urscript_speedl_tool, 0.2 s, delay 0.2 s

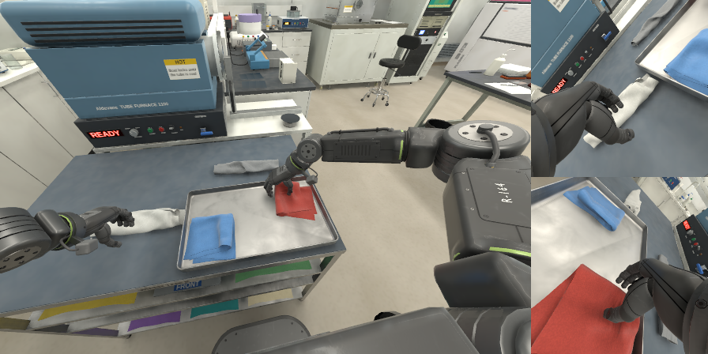R 50 476 380, 11 99 -1, -99 11 5, 47, tips 12 9 105, 18 70 106, 3 69 105, -11 70 102, -23 72 92. L -353 415 205, 0 100 0, 2 0 -100, 40, tips 12 -13 104, 17 -65 105, 3 -65 105, -11 -66 102, -23 -68 92. Base. Camera 507, 0 72 69, 100 0 0

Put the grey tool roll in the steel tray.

speedl(in_tool([0.005, 0.000, -0.019, 0.09, 0.00, -0.02]), a=5) # right
rq_move(98) # right
set_thumb([0.000, 0.000, 0.000]) # right
set_index([0.000, 0.000, 0.000]) # right
set_middle([0.000, 0.000, 0.000]) # right
set_ring([0.000, 0.000, 0.000]) # right
set_little([0.000, 0.000, 0.000]) # right
speedl(in_tool([0.000, 0.000, 0.000, 0.00, 0.00, 0.00]), a=5) # left
rq_move(130) # left
set_thumb([0.000, 0.000, 0.000]) # left
set_index([0.000, 0.000, 0.000]) # left
set_middle([0.000, 0.000, 0.000]) # left
set_ring([0.000, 0.000, 0.000]) # left
set_little([0.000, 0.000, 0.000]) # left
set_base([0.000, 0.000, 0.00])
